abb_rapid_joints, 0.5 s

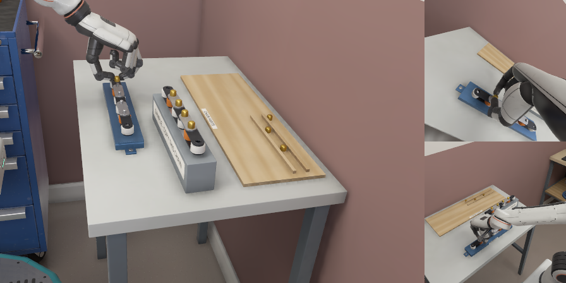R joints -29 -18 133 -44 40 42, 482 173 911, 4 -1 -100, 100 -1 4, 1, tips 24 50 154, 26 80 156, 9 64 89, -14 61 79, -31 59 72. Torso joints 364. Base. Camera 373 -928 1392, 28 81 -51, 96 -28 8
MoveAbsJ [-29.1,-18.0,132.7,-44.3,40.1,41.9], vmax, fine, tool0;
g_MoveTo 0.8;
Set_thumb [24.4,49.8,154.2];
Set_index [25.9,79.8,156.4];
Set_middle [9.2,64.1,88.6];
Set_ring [-14.3,60.9,79.4];
Set_little [-31.1,59.2,72.3];
Set_torso [363.5];
Set_base [0.0,0.0,0.0];

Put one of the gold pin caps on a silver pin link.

MoveAbsJ [-29.0,-17.1,133.6,-45.2,38.4,44.0], vmax, fine, tool0;
g_MoveTo 0.0;
Set_thumb [25.6,59.5,150.2];
Set_index [26.9,71.8,152.3];
Set_middle [9.2,64.0,89.0];
Set_ring [-14.5,61.3,78.9];
Set_little [-30.4,58.8,72.3];
Set_base [0.1,0.1,0.0];
